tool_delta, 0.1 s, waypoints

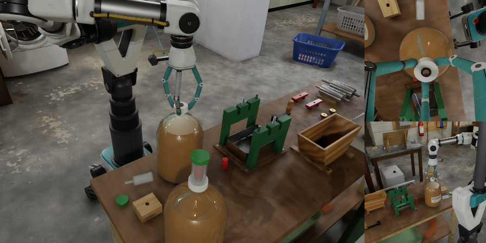R 5 483 736, 0 100 0, 17 0 99, 38, tips 0 -23 198, 22 13 199, -23 14 199. Camera 750, 1 59 81, 100 -2 0

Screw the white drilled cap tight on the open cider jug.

R501501500500500603486t500524492i465482486m534480485
